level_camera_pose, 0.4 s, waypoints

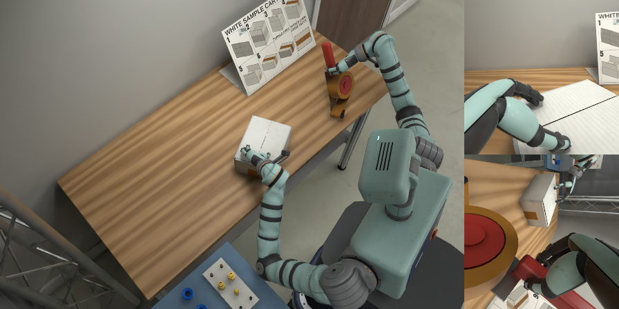R 336 1238 1070, -48 73 49, -72 -1 -69, 16, tips 14 22 105, 19 51 106, 3 51 105. L 47 1308 749, 20 74 64, 91 9 -40, 65, tips 18 -3 106, 17 -81 106, 5 -80 105. Base. Camera 1419, -3 87 49, 100 4 0
R584809517452573549428499431016t500500500i500500500m500500500 L512827437520574564591509460065t500500500i500500500m500500500 B500500500

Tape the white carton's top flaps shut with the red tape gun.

R587807512434561543444499417002t501529489i498482493m501492497 L512828438521574564591508460069t495503499m498500501
